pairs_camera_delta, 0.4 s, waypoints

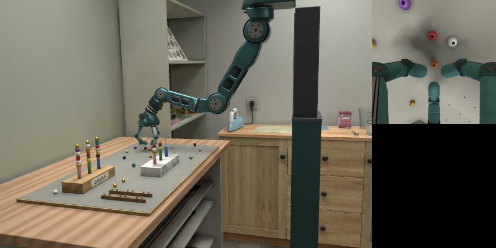R -168 98 1697, 4 99 16, 100 -4 2, 25, tips 0 -21 136, 18 10 136, -18 10 136. Base. Camera 405, -3 -99 -16

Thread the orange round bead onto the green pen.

position x=-2 y=+6 z=+3 rotation rx=+0.2 ry=+0.2 rz=+0.4 grip=+1 thumb thumb_x=+0 thumb_y=+1 thumb_z=+0 index index_x=-1 index_y=+0 index_z=+0 middle middle_x=+1 middle_y=+0 middle_z=+0 | base forward=+0 left=+0 turn_left=+0.0
